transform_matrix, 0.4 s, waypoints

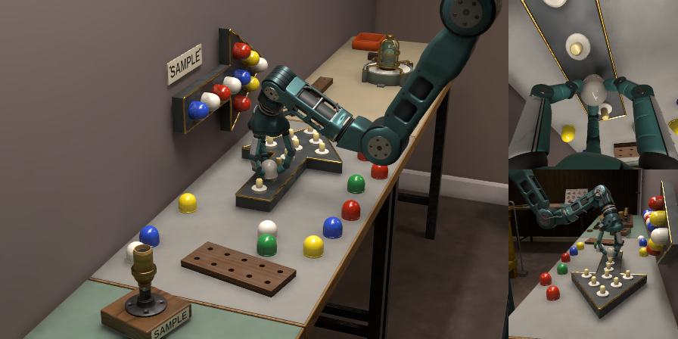R 519 -90 68, 0 0 -100, -60 80 0, 34, tips 0 -25 152, 23 13 152, -21 12 152. Base. Camera -32 1691 887, 29 -87 -41, -95 -31 0
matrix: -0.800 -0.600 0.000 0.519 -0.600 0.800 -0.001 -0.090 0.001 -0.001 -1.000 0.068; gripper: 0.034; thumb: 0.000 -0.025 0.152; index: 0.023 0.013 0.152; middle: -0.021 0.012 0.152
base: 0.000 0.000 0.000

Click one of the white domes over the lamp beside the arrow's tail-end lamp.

matrix: -0.800 -0.600 0.002 0.518 -0.600 0.800 -0.001 -0.091 -0.001 -0.002 -1.000 0.049; gripper: 0.021; thumb: 0.000 0.006 0.134; index: -0.016 -0.009 0.122; middle: 0.017 -0.009 0.123
